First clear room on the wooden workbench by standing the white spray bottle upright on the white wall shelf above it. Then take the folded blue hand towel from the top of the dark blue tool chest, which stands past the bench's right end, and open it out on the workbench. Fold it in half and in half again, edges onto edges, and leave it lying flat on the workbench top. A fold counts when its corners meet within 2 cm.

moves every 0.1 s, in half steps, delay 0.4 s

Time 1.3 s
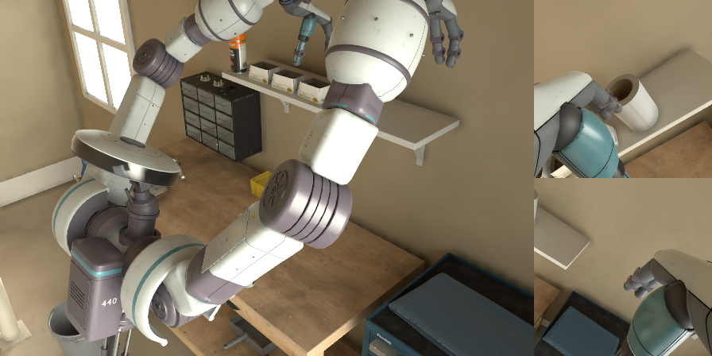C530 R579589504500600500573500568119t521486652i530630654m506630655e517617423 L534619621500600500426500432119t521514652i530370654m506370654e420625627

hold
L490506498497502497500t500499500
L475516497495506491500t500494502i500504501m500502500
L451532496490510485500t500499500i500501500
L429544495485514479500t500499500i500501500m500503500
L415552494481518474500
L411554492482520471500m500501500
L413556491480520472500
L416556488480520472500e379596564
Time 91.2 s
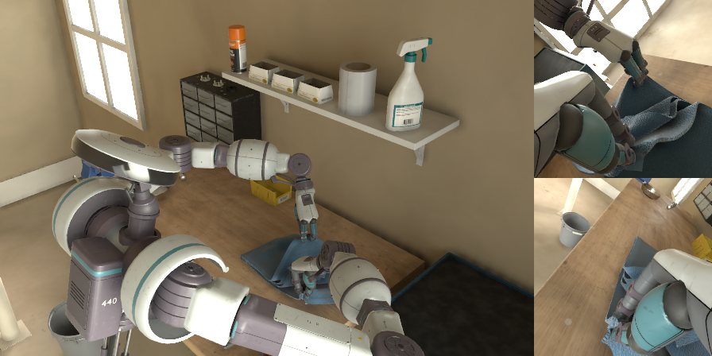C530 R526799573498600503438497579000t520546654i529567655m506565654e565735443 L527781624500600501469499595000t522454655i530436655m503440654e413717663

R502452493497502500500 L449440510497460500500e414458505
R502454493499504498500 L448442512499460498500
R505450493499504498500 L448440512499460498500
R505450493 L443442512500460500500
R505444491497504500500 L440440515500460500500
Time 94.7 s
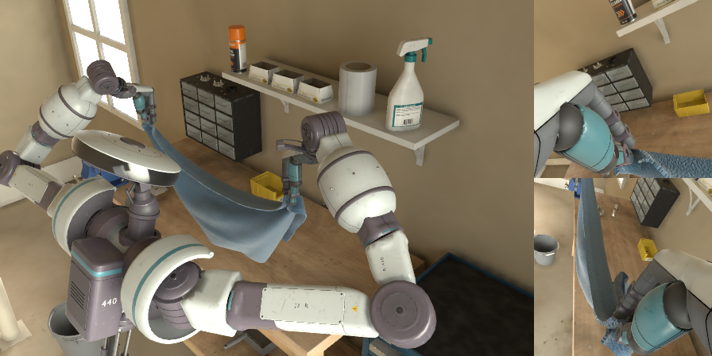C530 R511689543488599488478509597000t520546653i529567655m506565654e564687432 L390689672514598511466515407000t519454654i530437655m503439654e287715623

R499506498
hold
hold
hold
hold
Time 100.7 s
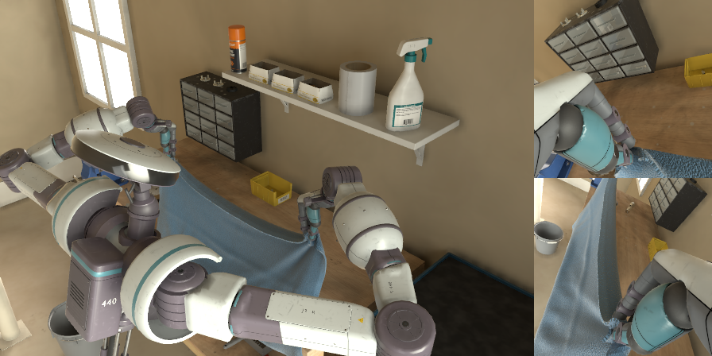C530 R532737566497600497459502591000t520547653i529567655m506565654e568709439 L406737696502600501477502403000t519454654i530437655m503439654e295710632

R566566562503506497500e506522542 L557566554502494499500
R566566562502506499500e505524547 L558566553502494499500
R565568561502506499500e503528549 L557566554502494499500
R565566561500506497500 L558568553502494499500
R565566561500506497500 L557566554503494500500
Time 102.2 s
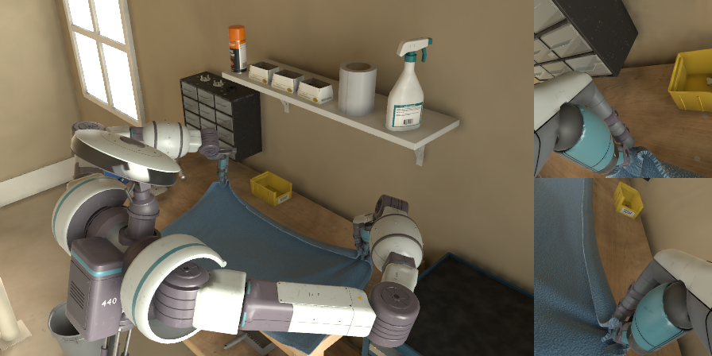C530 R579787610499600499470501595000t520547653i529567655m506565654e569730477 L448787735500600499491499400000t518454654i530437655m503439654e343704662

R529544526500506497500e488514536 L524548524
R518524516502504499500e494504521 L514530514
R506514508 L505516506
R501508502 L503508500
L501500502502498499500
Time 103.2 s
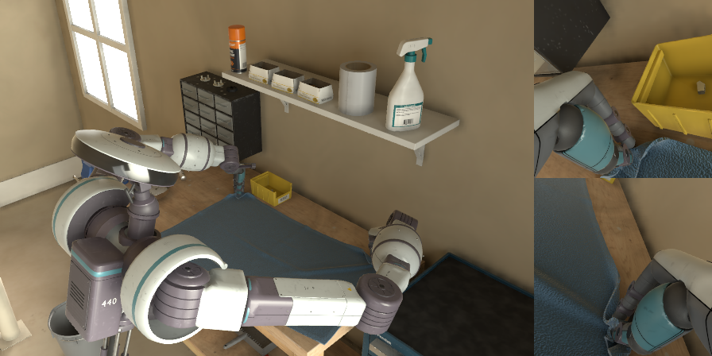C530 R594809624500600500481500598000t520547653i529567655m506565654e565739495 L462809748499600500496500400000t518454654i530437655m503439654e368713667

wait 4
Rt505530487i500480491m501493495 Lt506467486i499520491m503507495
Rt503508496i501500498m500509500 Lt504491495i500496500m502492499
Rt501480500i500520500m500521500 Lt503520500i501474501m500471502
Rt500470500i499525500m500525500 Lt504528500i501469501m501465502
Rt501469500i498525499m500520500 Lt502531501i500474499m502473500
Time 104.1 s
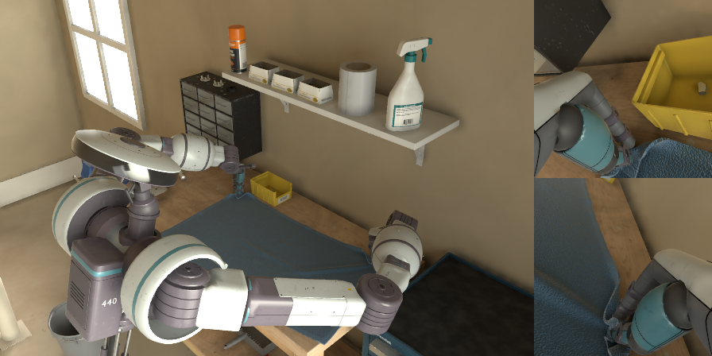C530 R594809624500600500481500598000t520547653i529567655m506565654e565739495 L462810748500600500496500400000t518454654i530437655m503439654e368713667

Rt500485500i499516499m500514500 Lt500515499i500485498m502488498
Rt500496500i499507500 Li500494499
Rt500501500
Rt500501500
hold
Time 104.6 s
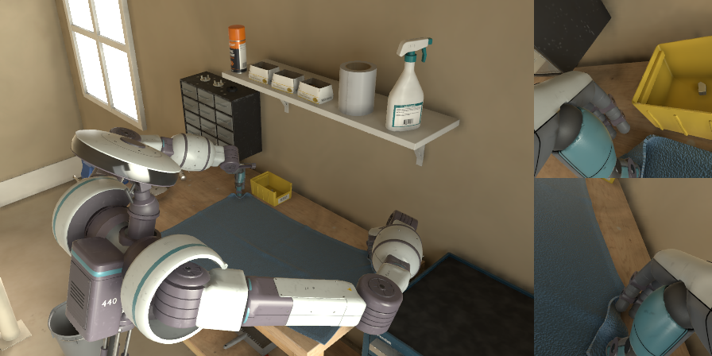C530 R594809624500600500481500598049t521521653i530591655m506591654e565739495 L462810748500600500496500400051t521477654i530408656m505405656e368713667

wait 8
R500494500 L500494500
R502482499 L500484500
R503462500 L498466501
R506444501 L497448503e486474499
R501438494500504500500 L490440498500504500500e475470497
R495448481500510500500 L482450487500510500500e458476493
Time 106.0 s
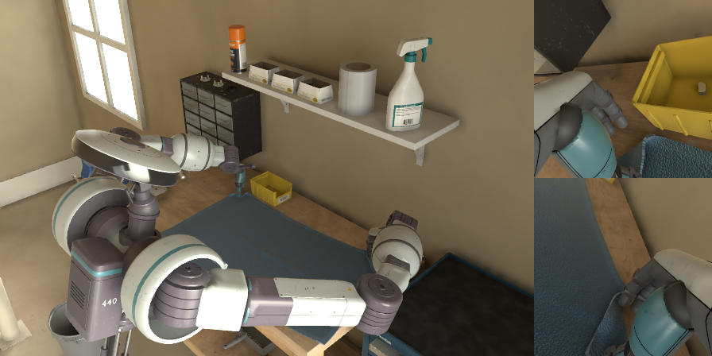C530 R594808624500600500481500598060t521518653i529598655m506598654e565739495 L462809748500600500496500400060t521482653i530402655m506402654e367712667

R485470466500520500500 L466470471500516500500e436486488
R475486453502530499500 L456486456502524499500e421494484
R465504444503534500500 L446500446502528499500e408498479
R461508439503536500500 L443504443500530500500
R465502441503536500500 L445500444499530498500
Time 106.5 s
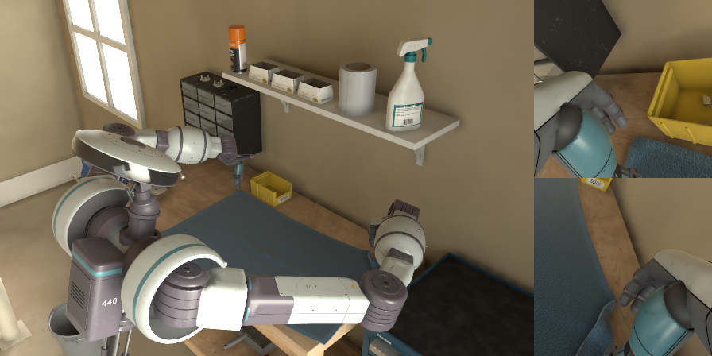C530 R594796622500600500486500599060t521518653i529598655m506598654e568732488 L460797747500600500492500400060t521482653i530402655m506402654e359707666

R465506441501536502500 L445504444499532498500
R464512439501538502500e500494433 L443508443500532500500
R464508439500538500500 L446506443502530499500
R465506441500538500500 L446504443500530497500
R465508441500536500500 L445506444499530498500
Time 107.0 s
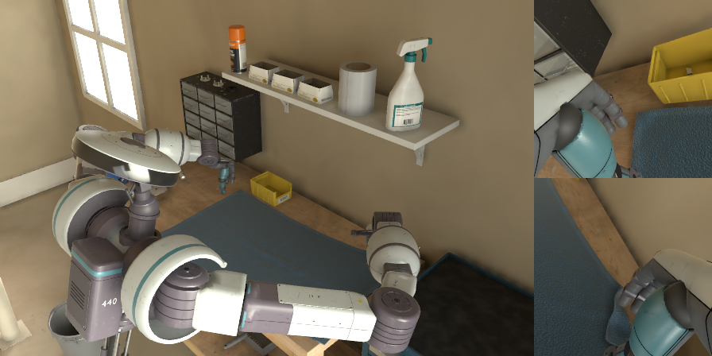C530 R587795610501600502513498599060t521518653i529598655m506598654e570730471 L448797735500600502470502405060t521482653i530402655m506402654e340707661

R463508442503536500500 L443506446500530500500
R465506444503536500500 L446506446500530500500
R470508450500532500500 L452506454500526500500
R478504464500524500500 L465504466499520498500
R486502480498514501500e498496491 L481502479497512500500
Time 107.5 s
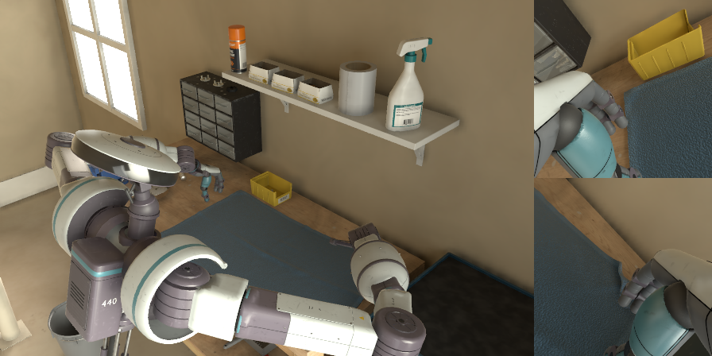C530 R577798593502600502547497588060t521518653i529598655m506598654e568732453 L433798719502600503444503417060t521482653i530402655m506402654e316709649

L494502492
R502502499
hold
hold
hold
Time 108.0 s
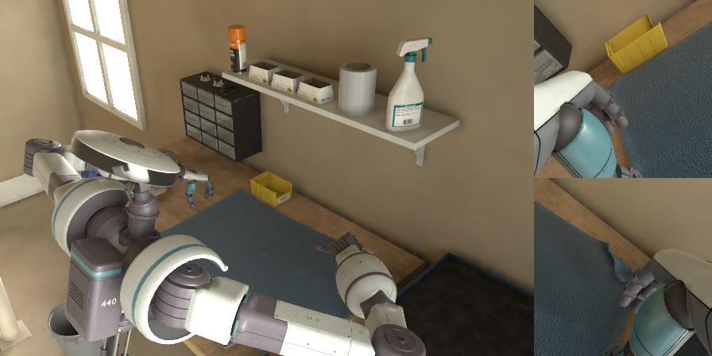C530 R571799583502600504564496576060t521518653i529598655m506598654e567733447 L424799710503600503430504428060t521482653i530402655m506402654e306709642

hold
R504502517502506496500 L500502500
R510504538507514492500
R516508561510522487500
R522510575512528483500 L500500503
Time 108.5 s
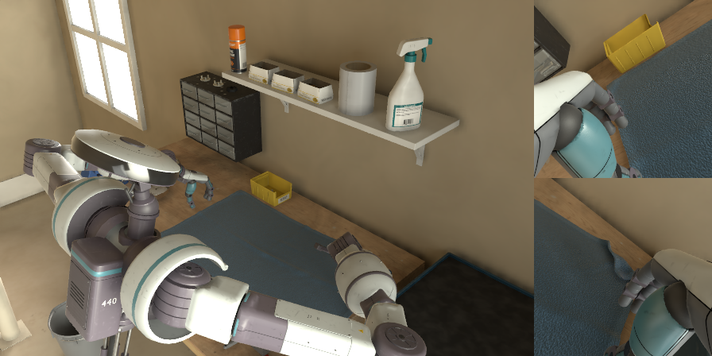C530 R571799583502600503565497576060t521518653i529598655m506598654e567733447 L424799710502600502430503428060t521482653i530402655m506402654e306709642

R522510585512532480500e497542595
R522508588514534479500e492540602 L498500501
R522510588514534479500e487540605
R522510585515534480500e480542606
R524516581513530482500e476540601
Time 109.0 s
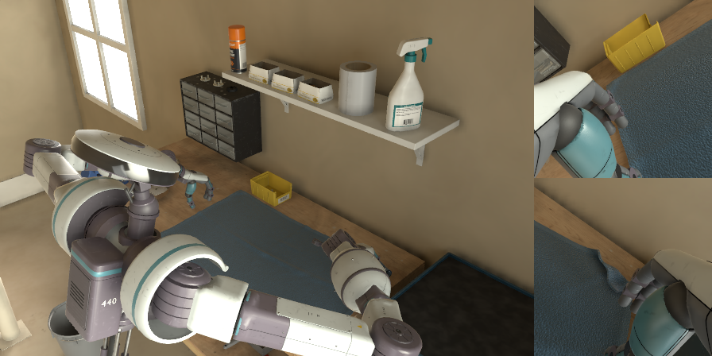C530 R575800596512599508576486564060t521518653i529598655m506598654e567741463 L424799710502600502430503428060t521482653i530402655m506402654e306709642

R528518575512526483500e473534594
R536524561507516487500e478522572
R544528544504508492500e484514547 L502500499
R555520530e491504528
R561508525e496496521
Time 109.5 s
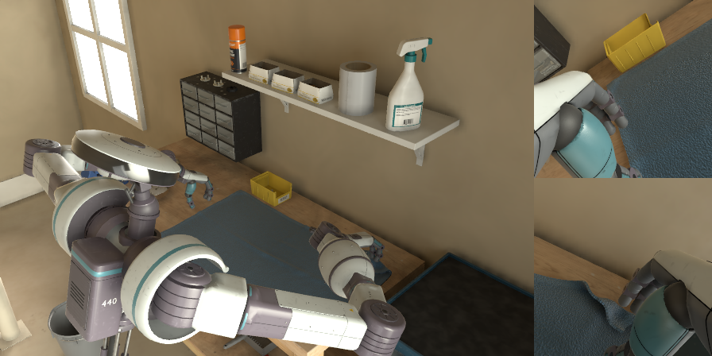C530 R582803615528595513586469541060t521518653i529598655m506598654e564748483 L424799710502600502430503428060t521482653i530402655m506402654e306709642

R566500524e499492518
R566500524e499492518
R564500525e499490521
R564498525 L498500501
R563494524500498500500
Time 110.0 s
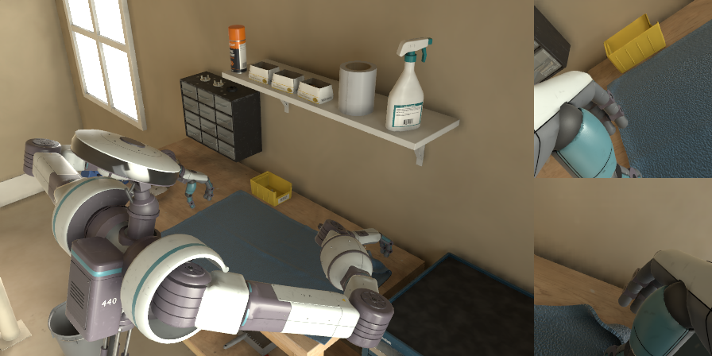C530 R595808627535593513587463533060t521518653i529598655m506598654e560751497 L424799710502600502430503428060t521482653i530402655m506402654e306709642

R559482519500496503500
R542458507496492511500
R521440491493486516500e524452478
R486446460493480516500e530456445
R452474434491478515500e529474415
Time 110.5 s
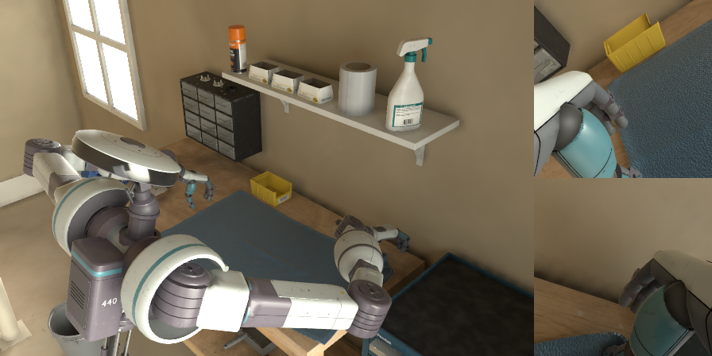C530 R610807632535593513587463533060t521518653i529598655m506598654e560749502 L424799710502600502430503428060t521482653i530402655m506402654e306709642

R429500416492478512500e524490399 L500500497
R424508412492478512500e519492397
R423510411492478512500e515490398
R420510410490476513500e510488402
R419510409490476513500e507488404
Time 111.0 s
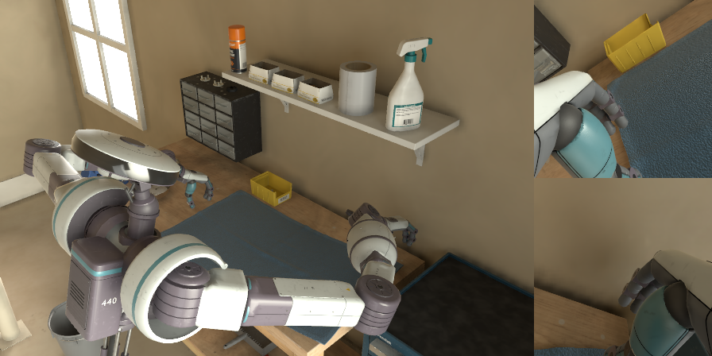C530 R609797625522597511585476548060t521518653i529598655m506598654e566740488 L423799710502600502430503428060t521482653i530402655m506402654e306709642

R419508409492478512500e503484408
R419512409492478512500e500484410
R422510414492478512500e496482416
R437510428492482512500
R453506448493486511500
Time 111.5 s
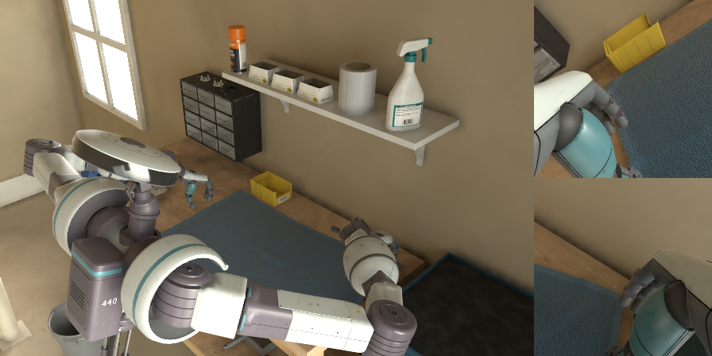C530 R589799603511599508575486565060t521518653i529598655m506598654e568737464 L424799710502600502430503428060t521482653i530402655m506402654e306709642

R475506472
R488504489
hold
hold
hold
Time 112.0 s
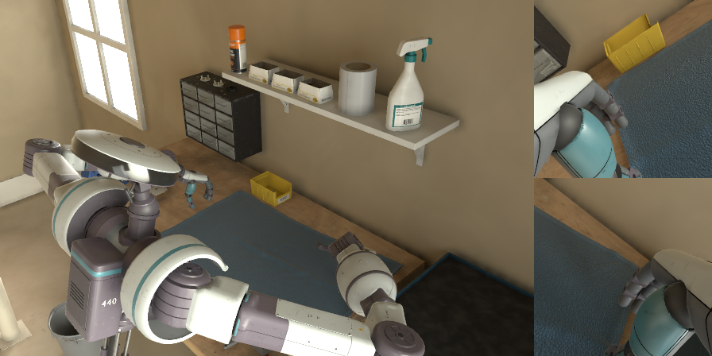C530 R573801586504600504565495575060t521518653i529598655m506598654e567735450 L424799710502600502430503428060t521482653i530402655m506402654e306709642

R497520500 L500526500
R496538498 L502552499
R494550499 L502564499
R498540501 L504550499
R500534500e498508504 L502536499
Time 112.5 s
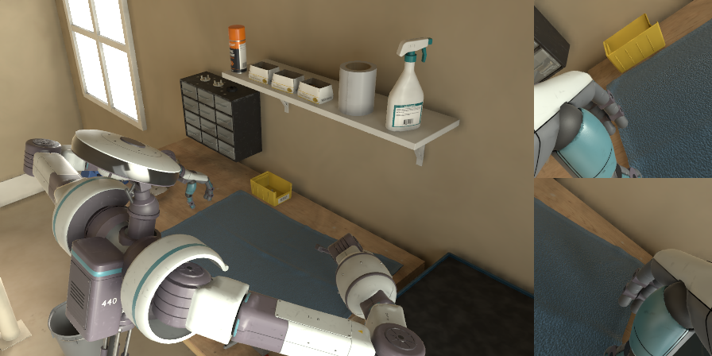C530 R571801585502600503565496576060t521518653i529598655m506598654e566735448 L424799710502600502430503428060t521482653i530402655m506402654e307709643

R500524497 L499524498
R499510498 L499512498
R499506498
R500506500 Lt500500501
hold
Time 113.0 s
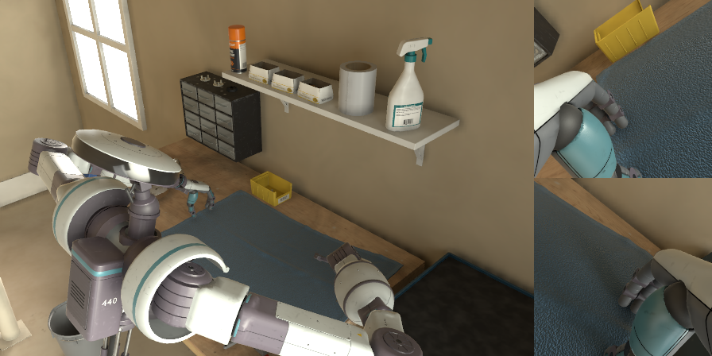C530 R571811585502600503565497576060t521518653i529598655m506598654e566739449 L424811710502600502430503428060t521482653i530402655m506402654e310710645

hold
Rt500503500i501496500m500497500 Lt501496500i500504500m500503500
Rt500504500i501495500m500495500 Lt501495500i500505500m500505500
Rt500504500i500495500 L501506502i500505500
Rt500504500i500494500m500495500 Lt500495500i500506500m500505500
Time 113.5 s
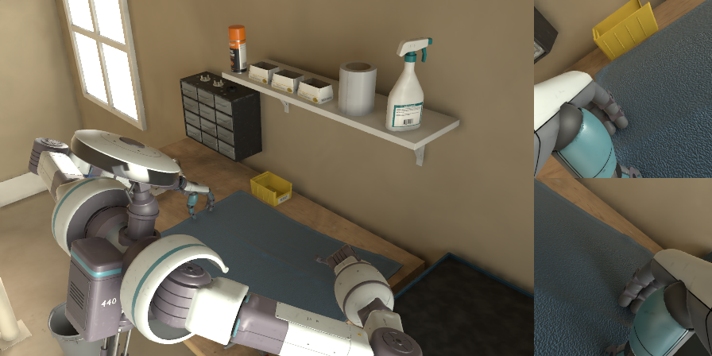C530 R571812584502600502565497576059t521519653i529598655m506598654e566739449 L424812710502600502430503428059t521481653i530402655m506402654e310710645

Rt500504500i500494500m500495500 Li500506500m500505500
Rt500504500i500494500m500495500 Lt500495500i500506500
Rt500505500i500494500m500495500 Lt501495500i500506500m500505500
Ri500494500m500495500 Lt501494500i500506500
Rt500505500i500494500m500495500 Li500506499m500504500
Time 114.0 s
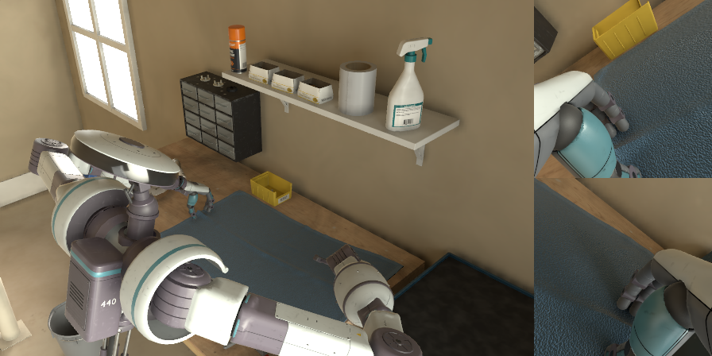C530 R570812584502600502565497576049t521521653i530590655m506591654e566739449 L424812709502600502430502428049t521479654i530410655m506409654e311710645

Rt500505500i500494500m500495500 Lt500493499i500507499m500504500
Rt500506500i500494500m500495500 Lt500493500i500506500m500504501
Rt500506500i500493499m500495500 Lt500493499m500504500
Rt501506500i500493499m500495500 Lt501494500i500504500m500505500
Rt501507500i500494500m500495500 Lt501493500i500506500m500506500
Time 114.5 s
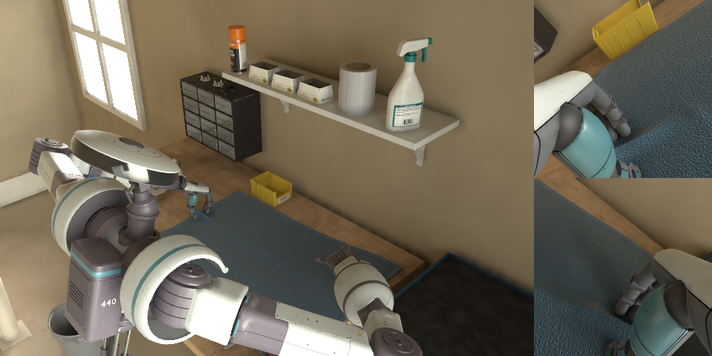C530 R570812584502600502565497576038t521524653i530581655m506583654e566739449 L424812710502600502430502428038t521476654i530419654m506415654e311710645

Rt501507500i500496500m500495500 Lm500505500
Rt500507500i500495500m500495500 Lt500493500i500505500m500505500
Rt500508500i500494500m500495500 Lt500493500i500506500m500506500
Rt500508500m500495500 Lt500492500i500506500
Rt500508499i500494499m500495500 Lt500492500i500506500m500506500
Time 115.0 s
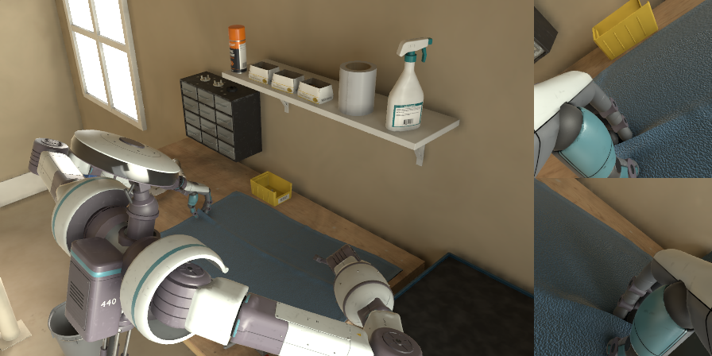C530 R570811584502600502565497576025t521529654i530573655m506576654e566739449 L424812710502600502430503428026t521470654i530426655m506422655e311710645

Rt500508499i500494499m500495500 Lt500492499i500507499m500506499
Rt500508499i500494499m500495500 Lt500491499i500507499m500506500
Rm500495500 Lt500491499m500505500
Rt500501500m500495500 Lt500497499m500505500
Rt501508498i500496499m500498499 Lt501495499i500503499m500503499
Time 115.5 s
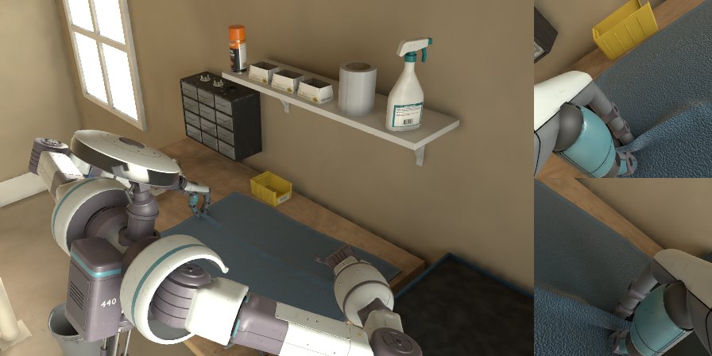C530 R570812584502600503565497576007t521538653i530564655m506568654e566739449 L424812710502600502430503428008t521461654i530435655m506431655e311710645

Rt502521494i499488495m500495497 Lt502482495i499511496m500505497
Rt504533488i498480491m500491495 Lt503469490i499519492m500508496
Rt504537485i498477489m501490494 Lt505461484i498525488m501510494
Rm501491495 Lt505462484
hold
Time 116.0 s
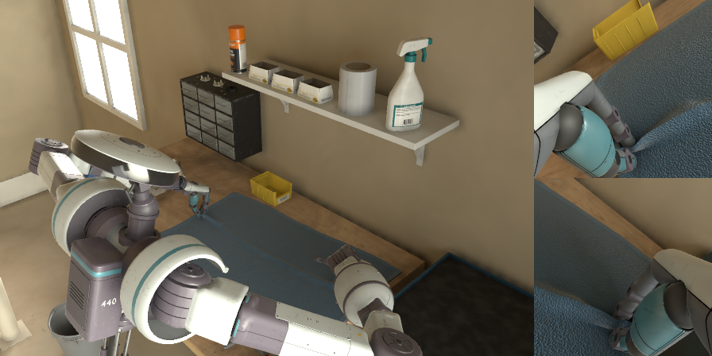C530 R571812584502600503565497576002t521540654i530562655m506563654e566739449 L424812710502600502430503428004t521461654i530437655m506436655e311710645

Lm500509495
hold
Rt504536485i498476488m501491495
hold
hold
Rt504535485
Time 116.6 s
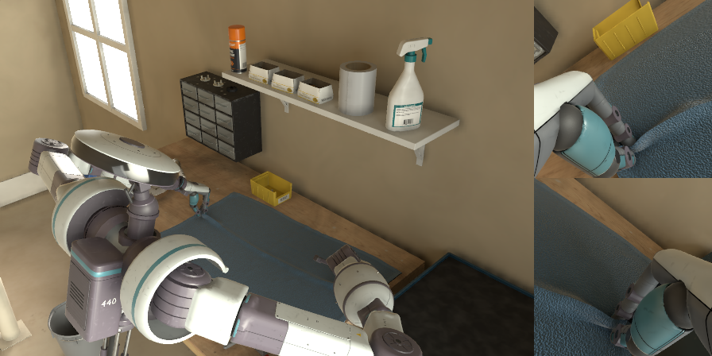C530 R570812584502600503565497576000t522543653i530562655m506561653e566739449 L424812710502600502430503428000t521457654i531438655m506438654e311710645

Rm499491495
hold
hold
hold
Ri498476489
hold
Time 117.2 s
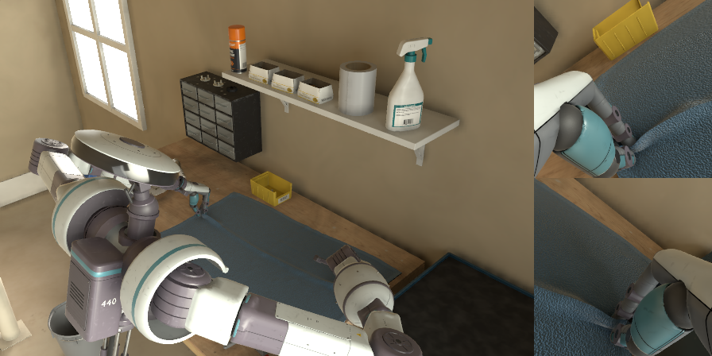C530 R570812584502600503565497576000t522543653i530562655m507561653e566739449 L424812710502600502430503428000t521457654i531438655m505438653e310710645

Rt504536485
Rm502491496
hold
hold
Rm500491495
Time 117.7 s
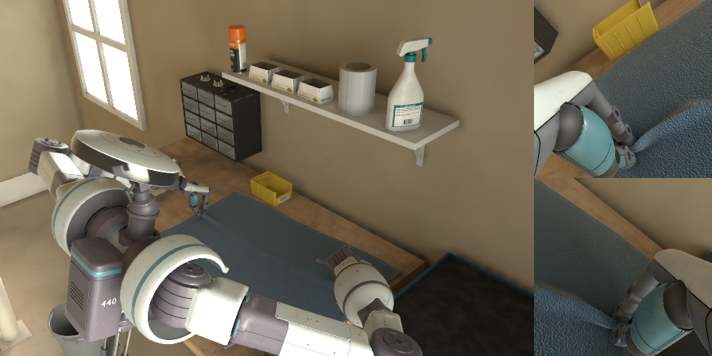C530 R571812584502600503565496576000t522543653i530562655m505560653e566739449 L424812710502600502430503428000t521457654i531438655m505438653e310710645

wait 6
R499494498 L500494500
R496480495 L499480498
R492456491497502503500 L495454497498500501500
R489434483 L492432493497500503500
R481416474495502504500e506458485 L487414490495500504500
